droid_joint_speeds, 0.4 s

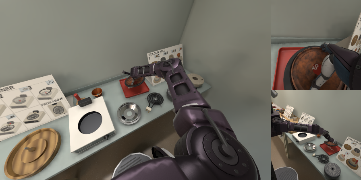R joints 86 38 -122 65 53 -44 112, 651 -306 94, 20 17 -96, 65 -76 0, 81, tips -1 -27 89, 18 110 89, 3 110 91, -10 109 88, -26 106 69. Torso joints 719. Base. Head -29 49. Camera 121 -41 637, 58 -31 -75, -48 -88 0

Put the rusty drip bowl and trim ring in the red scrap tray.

[-0.10, -0.04, 0.02, -0.10, -0.05, 0.06, 0.03, 0.00, 0.000, 0.000, 0.000, 0.000, 0.000, 0.000, 0.000, 0.000, 0.000, -0.002, 0.000, 0.000, 0.000, 0.000, 0.000, 0.000, 0.000, 0.000, 0.000, 0.00, 0.00]
